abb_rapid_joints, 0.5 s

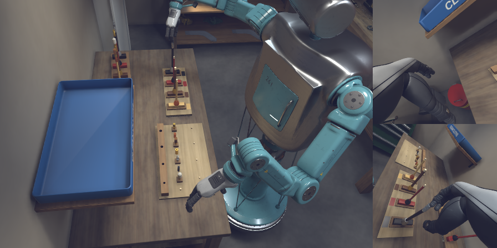R joints -35 64 57 75 103 -89 -74, 267 -625 238, 1 0 -100, 75 66 1, 34, tips 15 22 124, 23 71 124, 6 72 125. L joints 43 17 -10 108 18 -106 15, 536 248 292, 0 0 -100, -100 0 0, 96, tips 15 12 123, 21 -106 124, 4 -106 125. Torso joints 395. Base. Camera 782 552 1104, -30 -56 -77, -90 43 4
T_ROB_R: MoveAbsJ [-34.6,64.2,56.8,75.3,102.9,-89.2,-74.4], vmax, fine, tool0;
T_ROB_R: g_MoveTo 34.4;
T_ROB_R: Set_thumb [14.9,21.9,124.2];
T_ROB_R: Set_index [23.3,70.7,124.4];
T_ROB_R: Set_middle [6.5,72.0,125.0];
T_ROB_L: MoveAbsJ [42.7,17.0,-10.1,107.6,17.7,-105.8,14.8], vmax, fine, tool0;
T_ROB_L: g_MoveTo 96.0;
T_ROB_L: Set_thumb [15.2,12.0,123.1];
T_ROB_L: Set_index [21.2,-105.7,124.2];
T_ROB_L: Set_middle [4.1,-106.2,125.3];
Set_torso [395.2];
Set_base [0.0,0.0,0.0];

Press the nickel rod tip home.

T_ROB_R: MoveAbsJ [-34.0,63.6,54.2,74.0,102.4,-87.9,-76.3], vmax, fine, tool0;
T_ROB_R: g_MoveTo 35.3;
T_ROB_R: Set_thumb [15.1,21.8,124.2];
T_ROB_R: Set_index [24.4,72.1,125.6];
T_ROB_R: Set_middle [6.4,72.2,125.1];
T_ROB_L: MoveAbsJ [42.9,16.9,-10.3,107.4,17.6,-105.9,14.9], vmax, fine, tool0;
Set_base [-0.1,-0.1,0.0];
